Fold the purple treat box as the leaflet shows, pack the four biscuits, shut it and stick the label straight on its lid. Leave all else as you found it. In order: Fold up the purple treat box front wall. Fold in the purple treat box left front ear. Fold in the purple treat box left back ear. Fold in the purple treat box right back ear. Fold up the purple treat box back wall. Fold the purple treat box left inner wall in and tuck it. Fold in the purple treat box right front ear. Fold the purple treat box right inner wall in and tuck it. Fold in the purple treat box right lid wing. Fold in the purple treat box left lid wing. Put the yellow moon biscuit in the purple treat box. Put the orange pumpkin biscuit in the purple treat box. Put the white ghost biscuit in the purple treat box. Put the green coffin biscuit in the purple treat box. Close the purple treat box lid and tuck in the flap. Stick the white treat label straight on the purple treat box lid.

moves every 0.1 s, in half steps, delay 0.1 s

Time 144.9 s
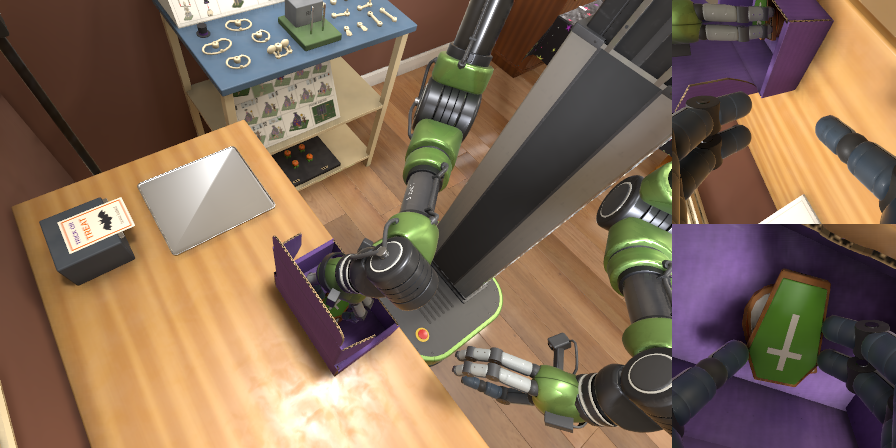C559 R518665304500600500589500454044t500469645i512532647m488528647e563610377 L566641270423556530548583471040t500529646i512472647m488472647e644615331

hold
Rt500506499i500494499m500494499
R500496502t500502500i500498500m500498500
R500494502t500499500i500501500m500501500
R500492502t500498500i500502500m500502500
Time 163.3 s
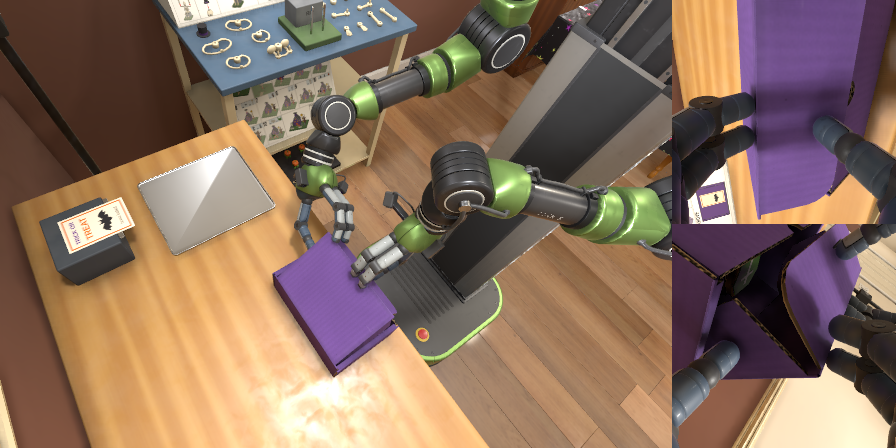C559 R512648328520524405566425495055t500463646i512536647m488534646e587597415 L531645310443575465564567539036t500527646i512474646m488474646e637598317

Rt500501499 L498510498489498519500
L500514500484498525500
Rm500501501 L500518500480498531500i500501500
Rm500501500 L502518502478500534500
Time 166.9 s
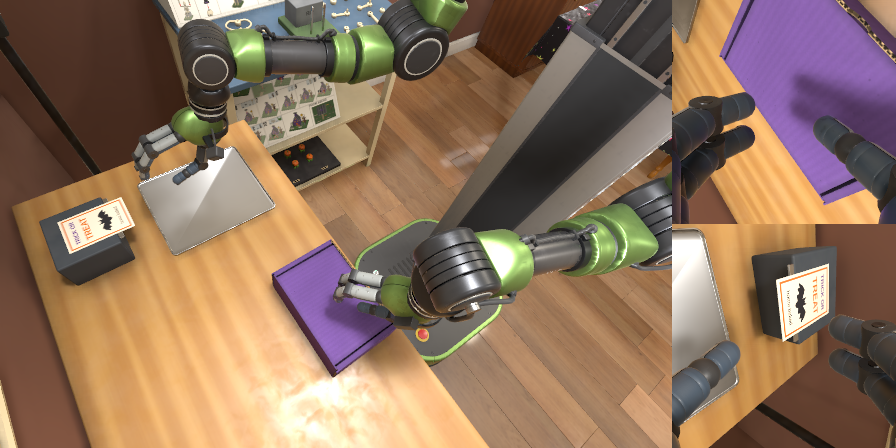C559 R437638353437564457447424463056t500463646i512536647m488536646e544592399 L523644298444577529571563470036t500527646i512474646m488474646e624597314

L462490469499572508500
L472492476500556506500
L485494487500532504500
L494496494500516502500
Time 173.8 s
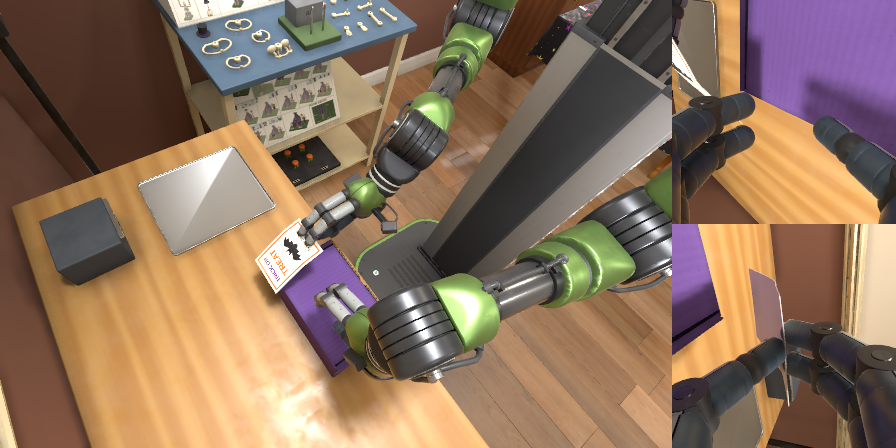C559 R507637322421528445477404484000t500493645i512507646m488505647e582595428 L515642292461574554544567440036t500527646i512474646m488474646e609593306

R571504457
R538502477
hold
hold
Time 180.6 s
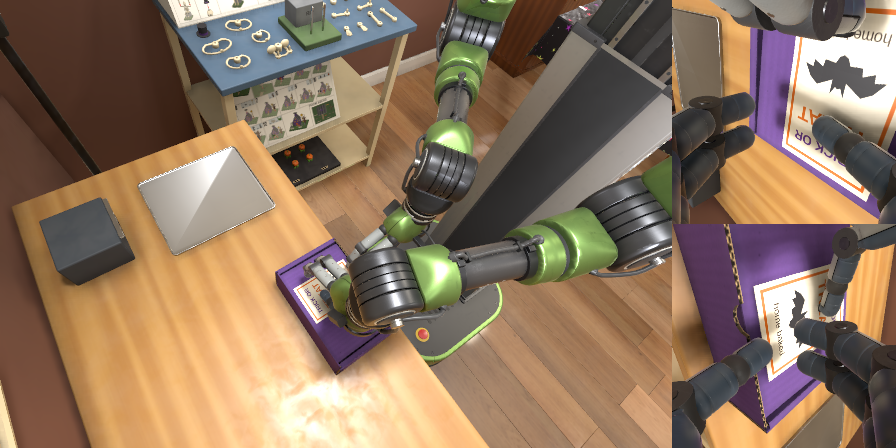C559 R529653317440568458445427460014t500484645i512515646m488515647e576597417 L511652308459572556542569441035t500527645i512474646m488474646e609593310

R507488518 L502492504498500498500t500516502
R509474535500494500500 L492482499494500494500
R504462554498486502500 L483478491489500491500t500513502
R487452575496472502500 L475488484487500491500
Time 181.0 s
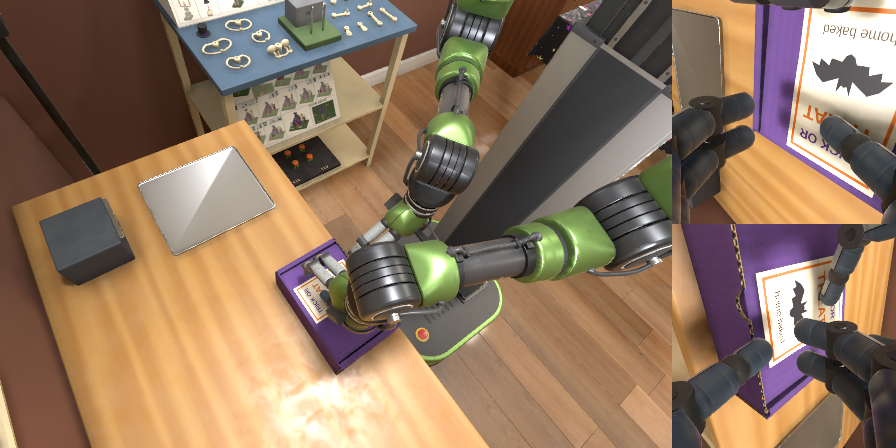C559 R529651321441568457445427459014t500484645i512515646m488515647e577597419 L510651308461574554543567440043t500534647i512474646m488474646e608593310

R468448590496460504500 L475506484489500493500t500504501
R453446600496450504500 L481520489t500498500
R449448598496448506500 L492526495t500497500
R456456581496456504500 L496524498t500498499
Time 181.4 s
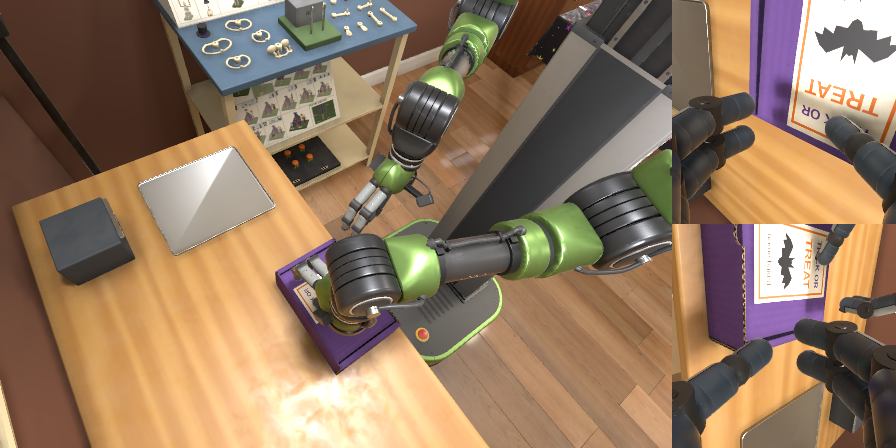C559 R524642335452566443457425450014t500484645i512515646m488515647e586594431 L506651306464579550546562436042t500534647i512474646m488474646e602591309

R466468561496468504500 L500518500t500499500
R480480533498482502500 L502506502504500502500
L504494504506502504500
R496496504500498502500 L515482511508502505500
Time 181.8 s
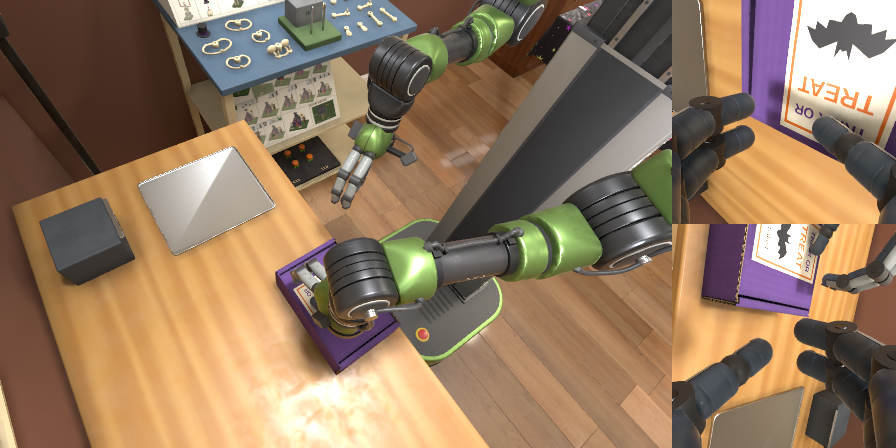C559 R519637345462564433468424444014t500484645i512515646m488515647e597592431 L506652305464579550546562436036t500527646i512474646m488474646e601591309

L528474520
L546476533t500501500
L561482544498500500500t500497499
R504500502 L568494549496500496500
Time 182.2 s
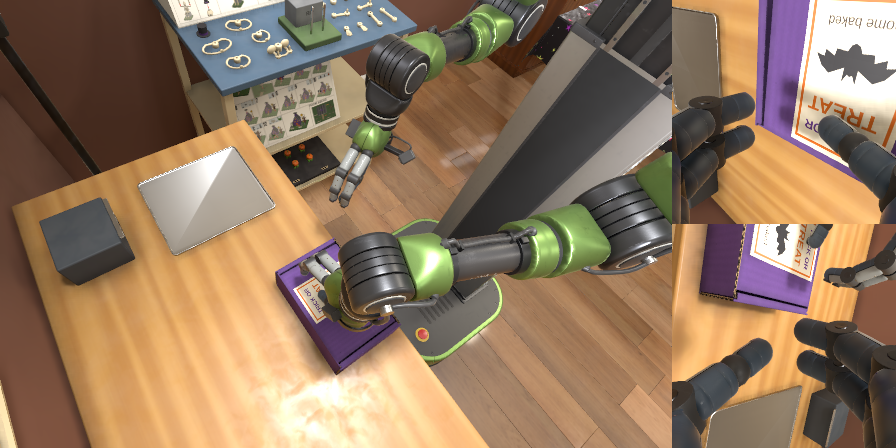C559 R519637345462564433468423444014t500484645i512515646m488515647e598592431 L510649309462576553544565438039t500531647i512474646m488474646e606593310

L562502548496500496500t500497499
L547516535496500496500
L530526522
L515530511
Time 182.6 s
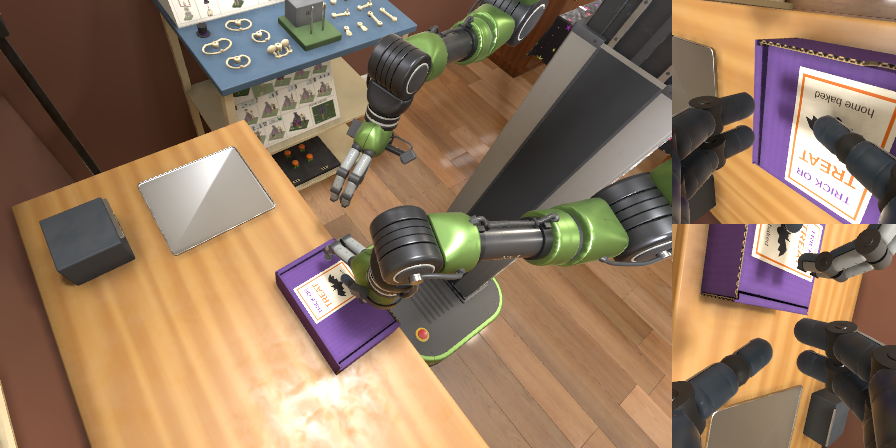C559 R519637345462564433468423444014t500484645i512515646m488515647e598592431 L520650316464579550546562436036t500527645i512474646m488474646e616596314

L508528505
hold
hold
L502506502t500503501
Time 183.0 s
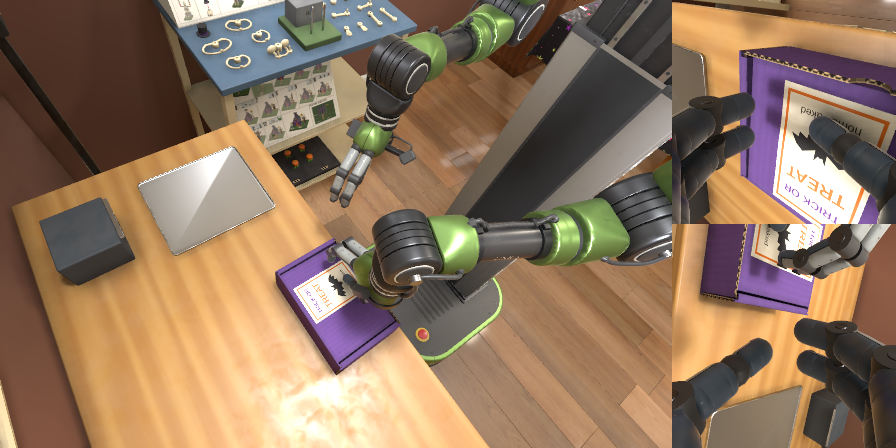C559 R519637345462564433468423444014t500484645i512515646m488515647e598592431 L521653316464579550546562436033t500524645i512474646m488474646e618596314

hold
Lt500505501
hold
Lt500506502
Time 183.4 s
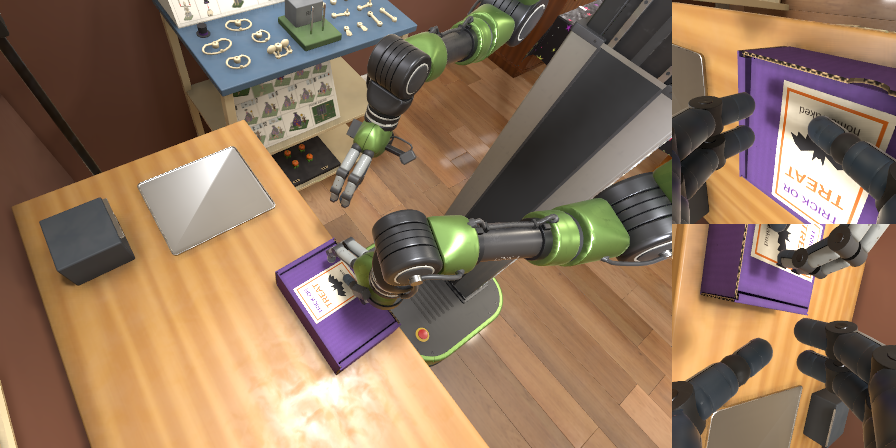C559 R519637345462564433468423444014t500484645i512515646m488515647e598592431 L521654316464579550546561436032t500524644i512474646m488474646e618596314

Lt500507502
R498498502500498500500t500491500i500509500m500509499 L502498502t500517502i500492500m500491500
R493494509502496498500t500483500i500517500m500517499 L502488502t500528500i500483500m500483500
R481490519504490498500t500479500i500522500m500522500 L508474495t500532500
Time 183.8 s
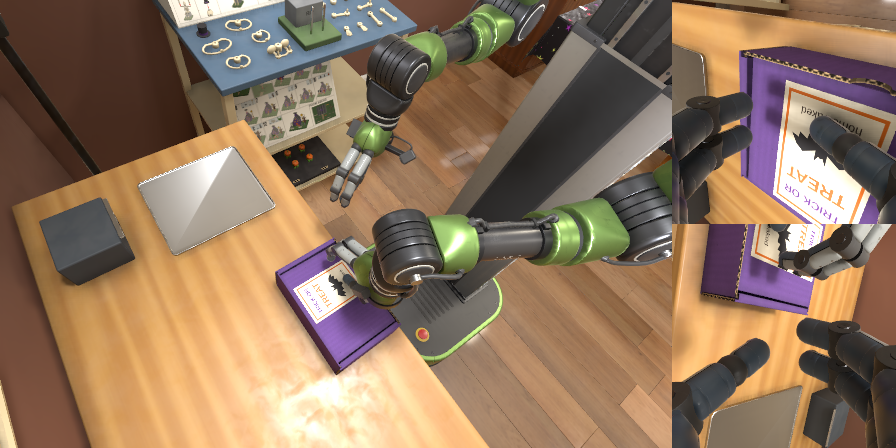C559 R519637345462564433469423444022t500480645i512519646m488519646e598592431 L521653317464579550545562436039t500527645i512470646m488470646e618596314

R468484530508486497500i500516500 L517458485502498500500t500531499i500490500
R459480539510482497500 L538446465504494502500t500525498
R455476541510480495500 L560438440506490504500
R461478541508482495500m500501500 L579434420506486506500t500495500
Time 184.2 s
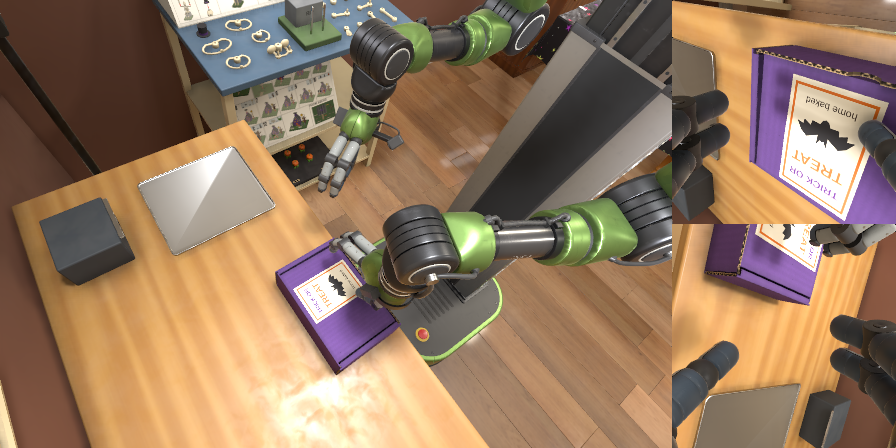C559 R513635350469568433472426438058t500462645i512537647m488537647e597593426 L524646313463578550546562437084t500559644i512458646m488458646e620596314

R470482534506486498500 L592436407506484506500t500486502
R482488523506490500500 L597438403506484506500t500485502
L597440403506484506500
R496498504 L588446412506486506500t500495500
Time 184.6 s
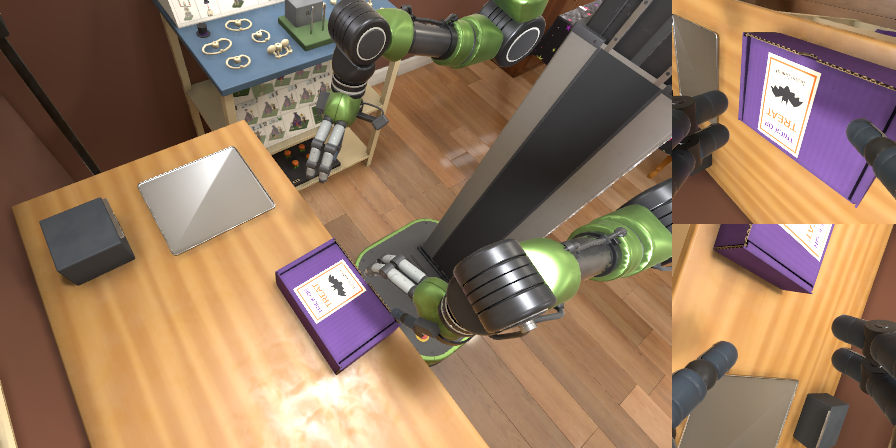C559 R508632355476570433476429434059t500462645i512538647m488538647e594595419 L538635298456575549550566444072t500547645i512458646m488458646e631598315

L569458429506488506500
L547472453
L526486476
hold
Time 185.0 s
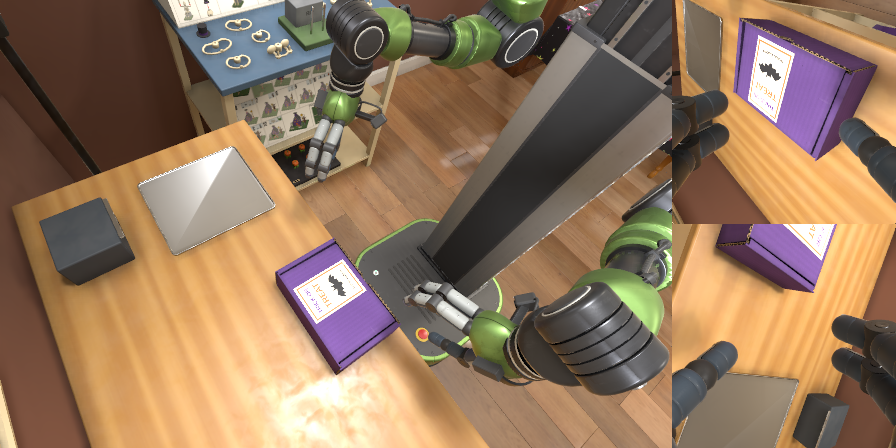C559 R508632356476571434477429433059t500462645i512538647m488538647e593595418 L549629287450572549551570450069t500544645i512458646m488458646e635598317

hold
hold
hold
hold
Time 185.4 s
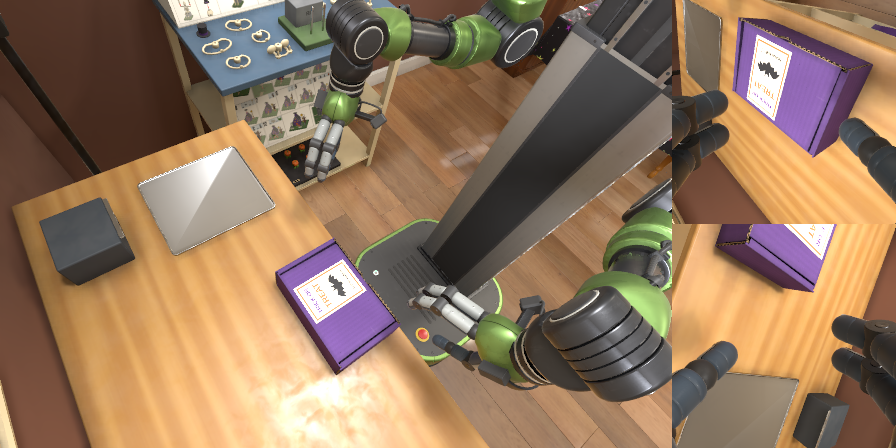C559 R508632356476571434477429433059t500462645i512538647m488538647e593595418 L550628286450572549551570450069t500544645i512458646m488458646e636598317

hold
hold
hold
hold
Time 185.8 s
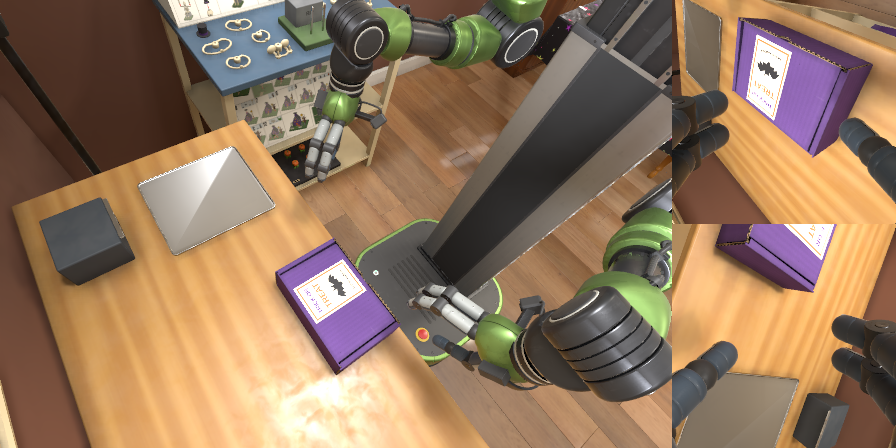C559 R508632356476571434477429433059t500462645i512538647m488538647e593595418 L550628286450572549551570450069t500544645i512458646m488458646e635598317

hold
L502498502
done
